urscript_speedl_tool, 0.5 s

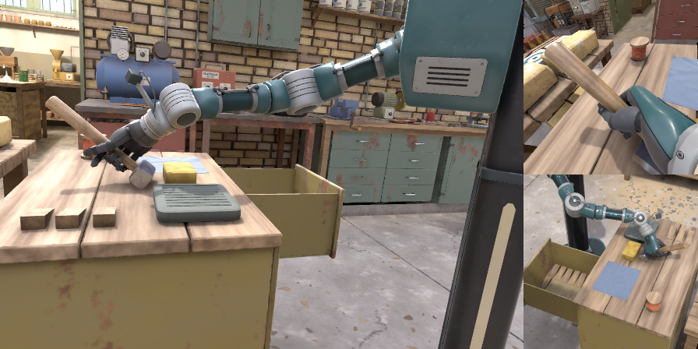R -338 194 790, -55 69 -46, -52 15 84, 0, tips 45 60 110, 21 47 121, 5 28 81, -8 24 83, -19 35 95. Camera 1026, 2 23 97, 100 -8 0

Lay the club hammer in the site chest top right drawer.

speedl(in_tool([0.025, -0.007, -0.018, -0.02, -0.16, -0.02]), a=5)
rq_move(255)
set_thumb([0.016, 0.002, -0.005])
set_index([0.000, 0.000, 0.000])
set_middle([0.000, 0.004, -0.007])
set_ring([0.000, 0.004, -0.012])
set_little([-0.001, -0.001, -0.003])
